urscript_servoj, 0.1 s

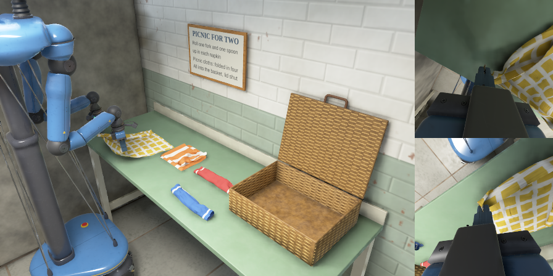R joints -10 -23 129 -1 -100 -150, 306 -180 904, 10 0 -100, 35 93 4, 2. L joints -15 -17 122 -2 -102 40, 326 154 889, 4 2 -100, 42 -91 0, 3. Torso joints 762. Base. Camera -360 -1646 1772, 58 67 -47, 74 -67 -3
servoj([-0.1684, -0.4047, 2.2440, -0.0116, -1.7421, -2.6129]) # right
rq_move(250) # right
servoj([-0.2683, -0.2990, 2.1237, -0.0278, -1.7880, 0.6933]) # left
rq_move(248) # left
set_torso([0.762])
set_base([0.000, 0.000, 0.0000])

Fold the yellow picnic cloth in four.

servoj([-0.1695, -0.4087, 2.2311, -0.0141, -1.7340, -2.6204]) # right
rq_move(246) # right
servoj([-0.2629, -0.2962, 2.1024, -0.0203, -1.7854, 0.5501]) # left
rq_move(245) # left
set_base([0.000, 0.000, 0.0003])
